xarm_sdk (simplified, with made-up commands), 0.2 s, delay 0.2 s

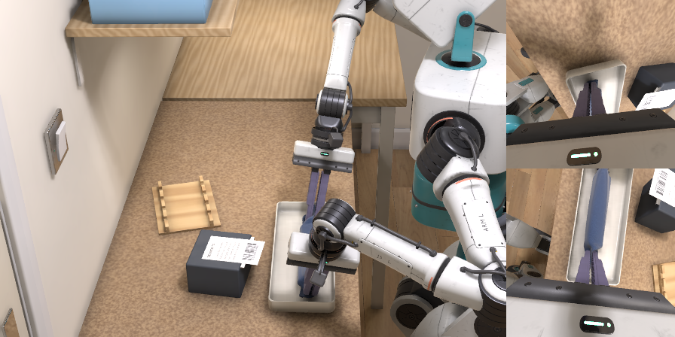R 337 155 26, 5 41 -91, 95 27 17, 5. L 272 378 28, 26 -32 -91, 95 28 17, 5. Base. Camera -98 1606 1133, 31 -78 -54, -94 -34 -4
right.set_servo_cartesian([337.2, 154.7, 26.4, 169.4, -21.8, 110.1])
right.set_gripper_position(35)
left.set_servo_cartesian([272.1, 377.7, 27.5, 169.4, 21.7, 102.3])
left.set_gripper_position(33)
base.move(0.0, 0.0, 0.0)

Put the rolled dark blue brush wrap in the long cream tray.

right.set_servo_cartesian([337.3, 154.3, 29.6, 169.3, -21.7, 110.1])
right.set_gripper_position(128)
left.set_servo_cartesian([272.0, 378.2, 29.9, 169.3, 21.6, 102.3])
left.set_gripper_position(126)
base.move(-0.2, 0.0, 0.0)
